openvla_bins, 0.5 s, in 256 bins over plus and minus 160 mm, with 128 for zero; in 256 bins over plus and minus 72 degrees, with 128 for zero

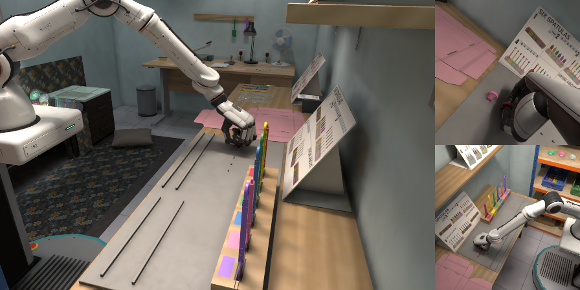R 84 7 1189, -3 91 42, 97 13 -21, 0, tips 25 53 154, 26 78 157, 9 62 98, -14 57 87, -31 57 79. Base. Camera 1315, 3 -91 -42

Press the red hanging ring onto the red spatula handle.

129 114 121 129 128 128 1 128 130 128 128 127 127 128 128 127 128 129 126 128 128 127 128 128 128
